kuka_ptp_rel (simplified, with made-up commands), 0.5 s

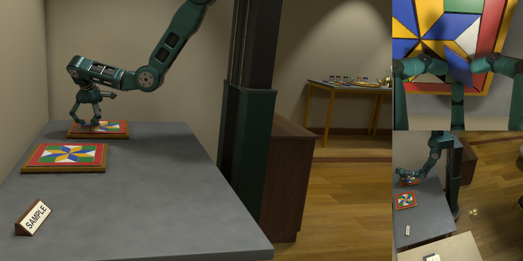R joints 24 23 79 -41 -103 -92, 434 -234 40, 0 0 -100, 52 86 1, 32, tips 0 -23 136, 23 13 136, -20 12 136. Torso joints 722. Base. Camera 420 1167 419, -28 -92 -27, -96 27 7

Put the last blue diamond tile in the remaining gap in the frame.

PTP_REL {A1 4.16, A2 4.96, A3 -9.09, A4 0.75, A5 0.59, A6 5.85}
GRIP(17.5)
SET_thumb({thumb_x 0.0, thumb_y -2.1, thumb_z 0.0})
SET_index({index_x 2.0, index_y 2.0, index_z 2.7})
SET_middle({middle_x -3.0, middle_y 0.0, middle_z 2.0})
